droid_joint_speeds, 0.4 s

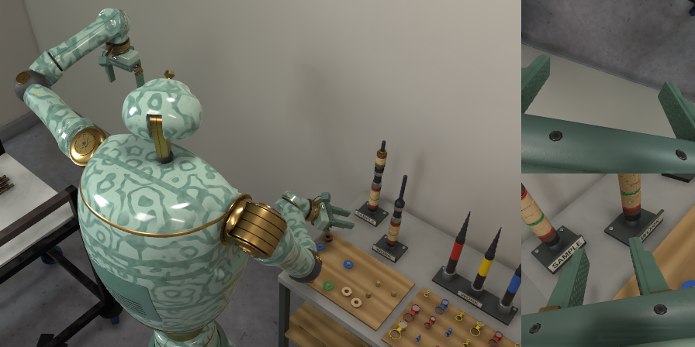R joints 30 11 -50 70 -4 -105 -50, 538 -246 121, 58 -68 -44, -76 -65 1, 42. L joints 124 80 -100 103 153 -139 78, 372 460 478, 0 0 -100, 0 100 0, 110. Torso joints 433. Base. Camera -656 -718 1536, 60 40 -69, 55 -84 -1

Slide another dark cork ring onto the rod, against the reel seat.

[0.01, -0.12, -0.14, -0.18, 0.30, 0.30, -0.12, 0.62, 0.00, 0.00, 0.00, 0.00, 0.01, -0.01, 0.00, 0.00, -0.002, 0.000, 0.000, 0.000]
